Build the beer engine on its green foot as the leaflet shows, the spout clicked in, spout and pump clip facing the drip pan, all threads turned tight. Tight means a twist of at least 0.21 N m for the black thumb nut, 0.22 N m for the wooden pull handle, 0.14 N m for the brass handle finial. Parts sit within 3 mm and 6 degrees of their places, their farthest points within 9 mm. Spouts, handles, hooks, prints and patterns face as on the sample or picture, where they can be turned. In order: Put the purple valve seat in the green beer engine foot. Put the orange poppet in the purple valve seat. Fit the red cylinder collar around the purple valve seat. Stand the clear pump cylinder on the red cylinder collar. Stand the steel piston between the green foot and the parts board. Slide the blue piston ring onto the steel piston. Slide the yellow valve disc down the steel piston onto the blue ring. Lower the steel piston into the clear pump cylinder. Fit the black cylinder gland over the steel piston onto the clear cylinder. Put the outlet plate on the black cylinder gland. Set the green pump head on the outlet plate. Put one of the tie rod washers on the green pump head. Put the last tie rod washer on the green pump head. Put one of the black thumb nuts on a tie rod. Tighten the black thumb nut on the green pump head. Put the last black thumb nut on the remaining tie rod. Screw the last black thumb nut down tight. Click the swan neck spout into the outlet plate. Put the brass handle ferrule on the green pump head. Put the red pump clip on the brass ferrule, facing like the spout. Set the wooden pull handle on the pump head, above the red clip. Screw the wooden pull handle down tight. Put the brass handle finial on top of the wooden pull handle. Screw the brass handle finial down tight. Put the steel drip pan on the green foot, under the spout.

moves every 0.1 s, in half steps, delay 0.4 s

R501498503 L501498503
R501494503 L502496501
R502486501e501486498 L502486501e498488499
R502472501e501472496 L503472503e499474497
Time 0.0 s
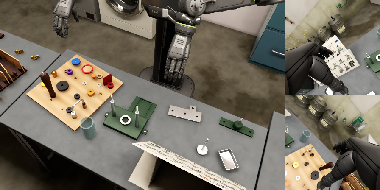C554 R435657444500600500466500406081t513490603i518589604m503590605r489590602l476588586e428613541 L528654394500600500534500594081t513510603i518411604m503410605r489410602l476412586e608612442

R504456501e501456496 L503456503e498458499
R503442503e501450498 L503444503e498452499
R503436503e503446499 L502438501e498448499
R501440503e501446498 L501442503e496448499
R501444503e501446496 L501442503e498448499
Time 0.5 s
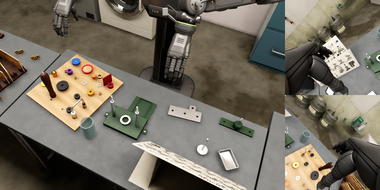C554 R435655444500600500466500406081t513490603i518589604m503590605r489590602l476588586e428611541 L528652394500600500534500594081t513510603i518411604m503410605r489410602l476412586e608610442

R501448503e499448496 L501448503e498450499
R501448503e501448496 L502448501e498450499
R502448501e501448496 L502450501e498450499
R502448501e501448496 L501448503e498450499
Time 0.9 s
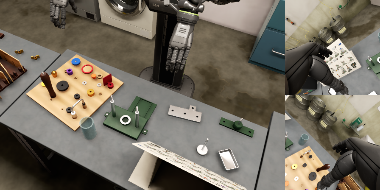C554 R436643444500600500466500406081t513490603i518589604m503590605r489590602l476588586e428600541 L529641394500600500534500594081t513510603i518411604m503410605r489410602l476412586e608599442

R502448501e499450496 L501448503e499452497
R503450503e499450497 L501450503e499452497
R503450503e499450497 L504450501e499450497
R501450503e501448498 L503450503e499450497
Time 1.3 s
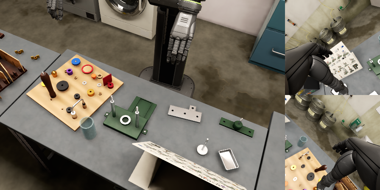C554 R435634444500600500466500406081t513490603i518589604m503590605r489590602l476588586e428591541 L528632394500600500534500594081t513510603i518411604m503410605r489410602l476412586e608590442

R501448503e501448498 L503448503e498450499
R501452503e501450498 L501452503e499452497
R503462503e497452497 L502462501e499454497
R504476501 L502476501
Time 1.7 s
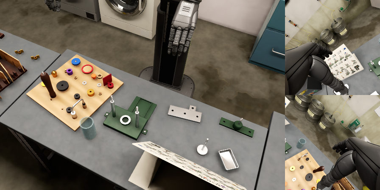C554 R436627444500600500466500406081t513490603i518589604m503590605r489590602l476588586e428585541 L528624394500600500534500594081t513510603i518411604m503410605r489410602l476412586e608584442

hold
R502496501
hold
hold
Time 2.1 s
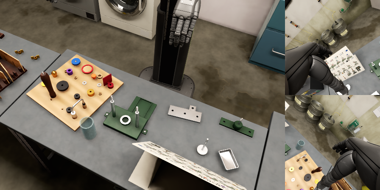C554 R435619444500600500466500406081t513490603i518589604m503590605r489590602l476588586e428576541 L528616394500600500534500594081t513510603i518411604m503410605r489410602l476412586e608575442

hold
B501500499
B509500496
L501500503 B520500491
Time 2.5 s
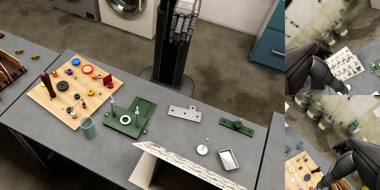C554 R436618444500600500466500406081t513490603i518589604m503590605r489590602l476588586e428574541 L528615393500600500534500594081t513510603i518411604m503410605r489410602l476412586e608573442

B532499485
B541499481
B545499479
B545499478
B541499480
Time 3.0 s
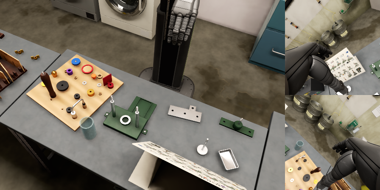C554 R434617443500600499465500406081t513490603i518589604m503590605r489590602l476588586e426574538 L526614392500600500535501594081t513510603i518411604m503410605r489410602l476412586e606573437

B533500484
B522500490
B510500495
hold
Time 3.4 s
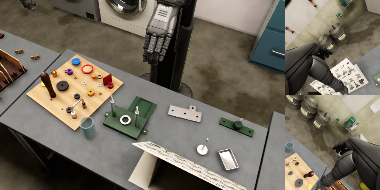C554 R420618430500600501459501409081t513490603i518589604m503590605r489590602l476588586e420574528 L509616373500600501541499591081t513510603i518411604m503410605r489410602l476412586e593573417

hold
hold
hold
hold
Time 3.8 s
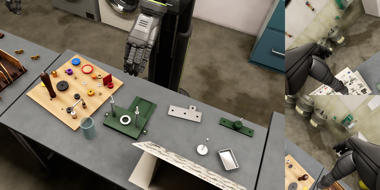C554 R413618426500600500456500410081t513490603i518589604m503590605r489590602l476588586e416574524 L500615365500600500544500590081t513510603i518411604m503410605r489410602l476412586e585573406

hold
hold
hold
hold
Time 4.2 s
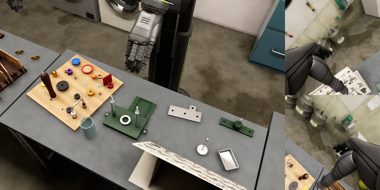C554 R414617427500600500456500410081t513490603i518589604m503590605r489590602l476588586e416574523 L501615367500600500544500590081t513510603i518411604m503410605r489410602l476412586e585573406

hold
hold
hold
Rr500499500
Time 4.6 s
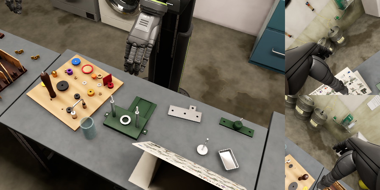C554 R413618426500600500456500410081t513490603i518589604m503590605r489590602l476588586e416574523 L500615366500600500544500590081t513510603i518411604m503410605r489410602l476412586e585573406

Ri501500500r500485501l500495502
Ri502500500m501500500r501459492l503472506
Rm502500500r502448467l506450491
Rr502464457l506453467
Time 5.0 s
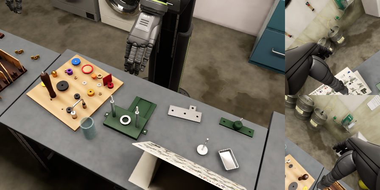C554 R413618426500600500456500410081t513490603i518589604m503590605r489590602l476588586e416574523 L500615366500600500544500590081t513510603i518411604m503410605r489410602l476412586e585573406

Rr501486465l501476462
Rl501495476
Rr500500495l500501491
Rr500500498l500500496
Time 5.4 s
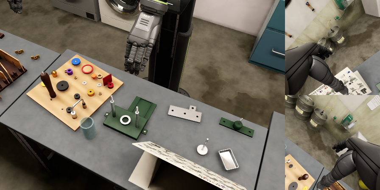C554 R413618427500600500456500410081t513490603i520589604m505590605r491539582l481546585e416574523 L500615366500600500544500590081t513510603i518411604m503410605r489410602l476412586e585573406

Lr500501500
Rr500500499 Li501500500r500515501l500505502
Li502500500m501500500r500540492l503528506
Lm502500500r502552467l506550491
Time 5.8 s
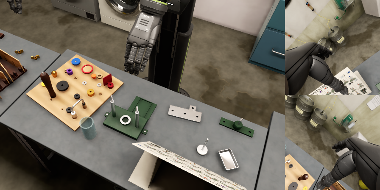C554 R413618426500600500456500410081t513489603i520589604m505590605r491533557l482532553e416574523 L500615366500600500544500590081t513510603i518411604m503410605r489410602l476412586e585573406

Lr502537454l505547467
Ll502526462
Ll501504474
Ll501499493
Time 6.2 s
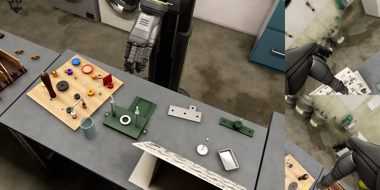C554 R413618426500600500456500410081t513489603i520589604m505590605r491534556l481532550e416574523 L500615366500600500544500590081t513510603i519411604m504410605r489441599l478431591e585573406

Lr500500498l500499497
R498500506500502500500 Ll501500498
R488502513500506500500
R469506526498512499500 Ll500500499
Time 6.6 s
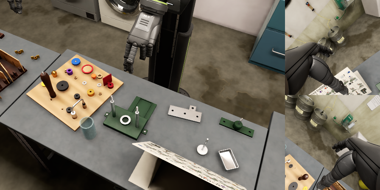C554 R413618426500600500456500410081t513489603i520589604m505590605r491534556l481532550e416574523 L500615366500600500544500590081t513511603i520411604m505410605r491466557l482468554e585573406

R449514540499520497500e493520534
R433524558499526497500e494528546
R422536572498534493500e491538556
R418550581499538491500e487552561
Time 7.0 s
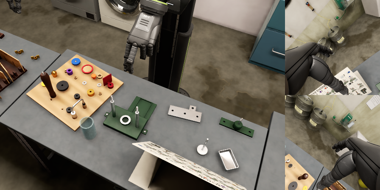C554 R411618428501600500453500412081t513489603i520589604m505590605r491534556l481532550e416575525 L500615366500600500544500590081t513511603i520411604m505410605r491466555l482468550e585573406

R420568586498540487500e484566562
R429590584500540485500e483582560
R447610573502538482500e480594548
R472626556503532478500e477606533
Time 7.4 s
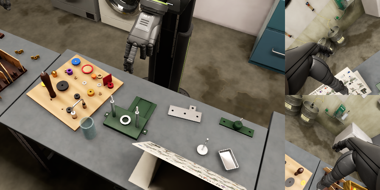C554 R400623437503600498440501420081t513489603i520589604m505590605r491534556l481532550e414580532 L500615366500600500544500590081t513511603i520411604m505410605r491466555l482468550e585573406

R498638533503526476500e475612513
R528642505505518478500e472618495
R555640478506510481500e468622469
R579628450507500485500e470620444 Le499504497
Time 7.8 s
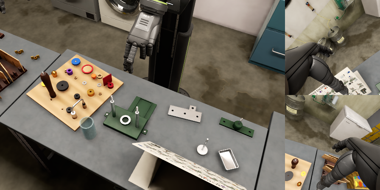C554 R388641452515599495423509437081t513489603i520589604m505590605r491534556l481532550e411598544 L500615366500600500544500590081t513511603i520411604m505410605r491466555l482468550e585573406

R598614430507492490500e470608423
R610592418507482498500e473580399
R617572416508478507500e477556388
R616552419508474515500e482536385
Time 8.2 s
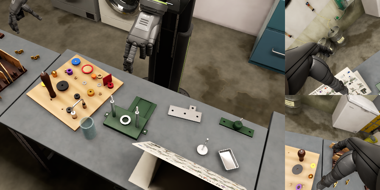C554 R393663451526596496419519444081t513489603i520589604m505590605r491534556l481532550e407613543 L500615366500600500544500590081t513511603i520411604m505410605r491466555l482468550e585573406

R608536425506474521500e487514383
R596522436503474524500e494496387
R580512448502476528500e500484395
R563506459501476530500e502470408
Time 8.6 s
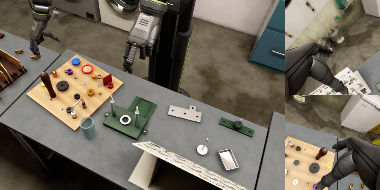C554 R414680435526597504426522436081t513489603i520589604m505590605r491534556l481532550e402630523 L500615366500600500544500590081t513511603i520411604m505410605r491466555l482468550e585574405

R550500468499480529500e505464420
R535498476497484528500e507466433
R524494483498486525500e509470444
R516494488498490518500e506474462
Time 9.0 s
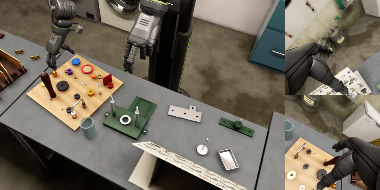C554 R428683425509599508434512426081t513489603i520589604m505590605r491534556l481532550e401628505 L500615366500600500544500590081t513511603i520411604m505410605r491466555l482468550e585573405

R510496495500494513500e503482476
R505498497
R503498499499498502500
hold
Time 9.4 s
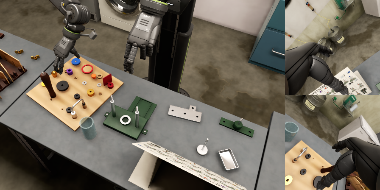C554 R432683422494600508439503421081t513489603i520589604m505590605r491534556l481532550e402623497 L500615366500600500544500590081t513511603i520411604m505410605r491466555l482468550e585574405

hold
hold
hold
hold
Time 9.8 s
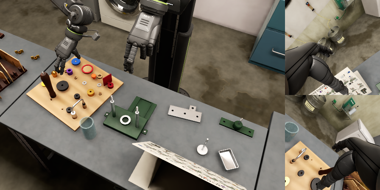C554 R433683421490599507441500419081t513489603i520589604m505590605r491534556l481532550e403621493 L500615366500600500544500590081t513511603i520411604m505410605r491466555l482468550e585574405

R503498505
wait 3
R496512513t500502500i500496501m500498500l501500500e499490504 L510520503500502500500
R489530528t500507501i500490501m500493500e495488515 L518544504500506500500t500497501i500505501m500503500
R478554550t500512501i500486501m500488500e492496533 L530578503500510500500t500492501i500511501m500508500
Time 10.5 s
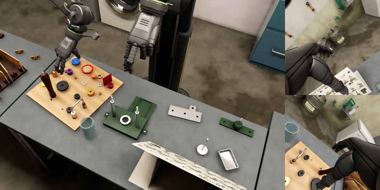C554 R433683421490599507441500419081t513489603i520589604m505590605r491534556l481532550e403621494 L500615366500600500544500590081t513511603i520411604m505410605r491466555l482468550e585574405

R472572567t500515501i500488500m500488500 L539602502500512500500t500488501i500514501m500512500e541540484
R467584578t500513500i500489500m500488500 L544618501500514500500t500488500i500512500m500512500e544548480
R465590583t500511500i500495500m500488500 L545624504500514500500t500489500i500504500m500511500e544552480
R462592585t500506500i500496500m500495500 L545628504500514500500t500495500i500504500m500505500
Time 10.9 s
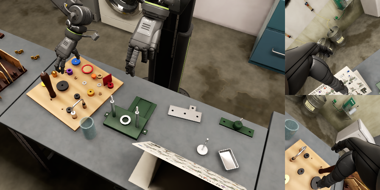C554 R431686424490599507441500419076t513494604i520581606m505585605r491534556l482532550e402620495 L502620366500600500546500589081t513509604i520415605m505412605r491466555l482468550e587575405

R462592585t500504500i500496500m500495500 L547628504500514500500t500497500i500501500m500501500e545580479
R463592583t500511499i500494500m500495499r500500499l500501499 L547628504500516500500t500487499i500506499m500504499r500500499l501499499e546588481
R465592583t500501500i500498500m500498500r500501500l500501500e507536563 L547628503500516500500t500499500i500501500m500502500r500500501l501499500e545596485
R466590581r501500500e509534557 L547626503500514500500r500500501
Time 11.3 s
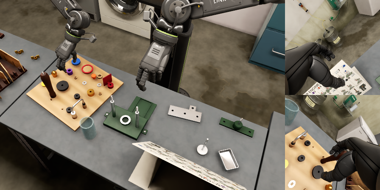C554 R425700436490599507441500419047t513510605i520569606m505569605r491534556l482532550e401623505 L509640366500600500553500585055t513494605i520427606m505427605r491466555l482468550e594583402

R467586578r500500501e511532545 L546626502500514500500
R474574561 L545626504500514500500t500502500e532582500
R483560541 L545628504500516500500
R491536520l500499500 L547626503500514500500
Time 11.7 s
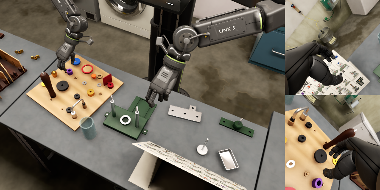C554 R418719452490599507441500419038t513515604i520565606m505566605r492534555l482533550e401631520 L518665366500600500561500579047t513490605i520430605m505430605r491466555l482467550e604601399

L546620500499514502500
L539600502499512502500
R501500503r500500499 L528574503500510500500e510546507
L516542503e507532504
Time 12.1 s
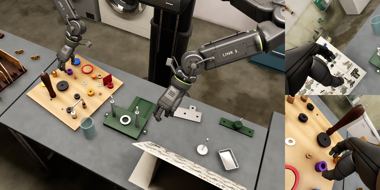C554 R414729460490599507441500419041t513513605i520566606m505566605r492534556l482533550e402634523 L524684367500600500567500574050t513492605i520430606m505429605r491466556l482467550e608611399

L508520502e502514501
hold
hold
hold
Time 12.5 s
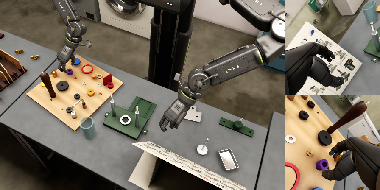C554 R414731461490599507441500419041t513513605i520566606m505566605r492534555l482532550e402634523 L530702367500600500573500569050t513492605i520430606m505429605r491466556l482467550e612622400

hold
hold
hold
L501496503
hold
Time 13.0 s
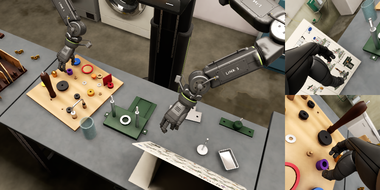C554 R414731461490599507441500419041t513513605i520566606m505566605r492534555l482532550e402635523 L531703367500600500573500569050t513492605i520430606m505429605r491466556l482467550e612622400

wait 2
R499516502
R499532502
R499538502
R500530500
R502518501
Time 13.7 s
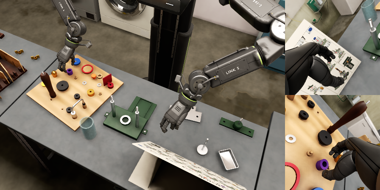C554 R414731461490599507441500419041t513513605i520566606m505566605r492534555l482532550e402635523 L531702367500600500573500569050t513492605i520430606m505429605r491466556l482467550e612622400

hold
hold
Rt500503500i500497500m500497500
Rt500505500i500494500m500495500
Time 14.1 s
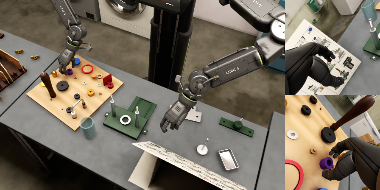C554 R414736461490599507441500419041t513513605i520566606m505566605r492534555l482532550e403638520 L531702367500600500573500569050t513492605i520430606m505429605r491466556l482467550e612622400

Rt500505500m500495500
Rt500505500i500494500m500495500
Rt500504500i500494500m500495500
Rt500504500i500494500m500495500
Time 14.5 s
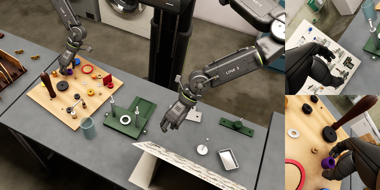C554 R414737461490599507441500419040t513513605i520565606m505566605r492534555l482532550e403638520 L531702367500600500573500569050t513492605i520430606m505429605r491466556l482467550e612622400

Rt500504500i500494500m500495500
Rt500502500i500498500m500495500
Rt500500499m500495500
Rt500507499i500495499m500498499
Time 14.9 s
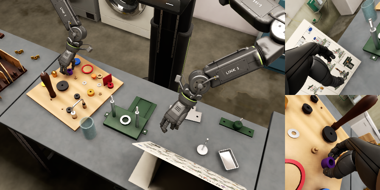C554 R414737461490599507441500419026t513519605i520557606m505559605r492534555l482532550e403638520 L531702367500600500573500569050t513492605i520430606m505429605r491466556l482467550e612622400

Rt501517495i499491497m500495497r500500498l501501498
Rt502521495i499490497m500494497
R501498503t502519495m500493497r500500497l501500498
R501488503i498490497m500492497l500500498
